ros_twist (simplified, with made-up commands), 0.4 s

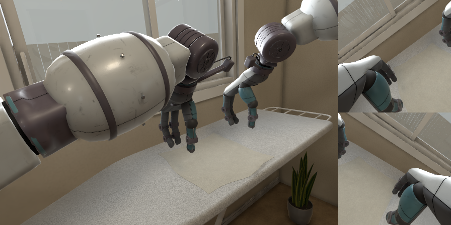R 691 -327 973, -10 1 -99, 99 -7 -10, 53, tips 22 21 153, 30 94 154, 6 95 154. L 706 -91 977, -9 1 -100, -99 7 9, 53, tips 21 -21 153, 30 -95 155, 6 -94 154. Camera 298 206 1208, 80 -53 -28, -57 -81 -11

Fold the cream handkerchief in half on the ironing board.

right_twist: {linear: {x: 0.022, y: 0.035, z: -0.127}, angular: {x: -0.01, y: -0.18, z: 0.00}}
right_gripper: {position: 0.053}
right_thumb: {thumb_x: 0.000, thumb_y: 0.000, thumb_z: 0.000}
right_index: {index_x: 0.000, index_y: 0.000, index_z: 0.000}
right_middle: {middle_x: 0.000, middle_y: 0.000, middle_z: 0.000}
left_twist: {linear: {x: 0.017, y: -0.025, z: -0.124}, angular: {x: 0.00, y: -0.16, z: 0.00}}
left_gripper: {position: 0.053}
left_thumb: {thumb_x: 0.000, thumb_y: 0.000, thumb_z: 0.000}
left_index: {index_x: 0.000, index_y: 0.000, index_z: 0.000}
left_middle: {middle_x: 0.000, middle_y: 0.000, middle_z: 0.000}
